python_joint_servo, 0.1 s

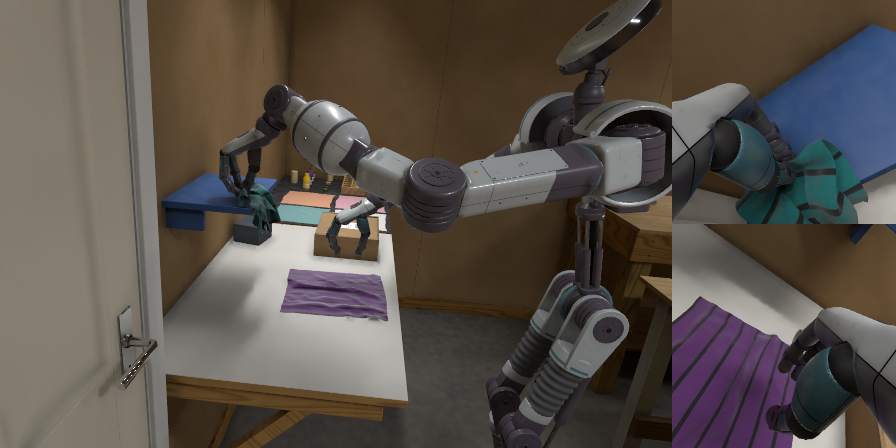R joints 47 37 -50 118 23 -89 56, 624 -99 966, 0 1 -100, 100 0 0, 46, tips 21 25 153, 30 91 154, 6 91 154. L joints 86 23 -59 70 45 -80 39, 914 101 1187, -1 0 -100, -100 0 1, 0, tips 20 -47 154, 30 -64 155, 5 -62 154. Torso joints 557. Base. Camera 600 1290 1509, 5 -95 -32, -99 -7 7
right.servo_j([0.816, 0.643, -0.873, 2.066, 0.398, -1.546, 0.976])
right.gripper.move(0.046)
right.move_thumb(0.021, 0.025, 0.153)
right.move_index(0.030, 0.091, 0.154)
right.move_middle(0.006, 0.091, 0.154)
left.servo_j([1.501, 0.401, -1.035, 1.230, 0.793, -1.404, 0.676])
left.gripper.move(0.000)
left.move_thumb(0.020, -0.047, 0.154)
left.move_index(0.030, -0.064, 0.155)
left.move_middle(0.005, -0.062, 0.154)
torso.move(0.557)
base.move(0.000, 0.000, 0.000)

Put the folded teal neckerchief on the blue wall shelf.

left.servo_j([1.506, 0.389, -1.035, 1.200, 0.789, -1.390, 0.664])
left.move_thumb(0.025, -0.081, 0.140)
left.move_index(0.028, -0.041, 0.146)
left.move_middle(0.006, -0.054, 0.149)
